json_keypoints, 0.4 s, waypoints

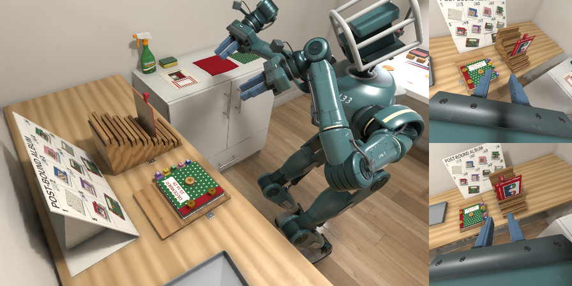R 462 -196 341, 81 14 -58, 18 -98 1, 28. L 473 46 336, 77 -28 -57, -34 -94 0, 36. Base. Camera 768 659 749, -24 -70 -67, -95 30 2
{"right": {"points": [365.2, -213.1, 409.8, 457.5, -172.2, 340.6, 466.1, -219.6, 340.9]}, "left": {"points": [380.0, 79.7, 404.8, 463.3, 19.9, 336.4, 482.0, 72.2, 336.2]}, "base": [0.0, 0.0, 0.000]}

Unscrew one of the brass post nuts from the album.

{"right": {"points": [367.8, -212.3, 408.8, 459.8, -171.4, 339.3, 468.5, -218.8, 339.6]}, "left": {"points": [382.5, 80.3, 403.7, 465.6, 20.4, 335.2, 484.3, 72.7, 334.8]}, "base": [78.5, 6.9, 0.144]}
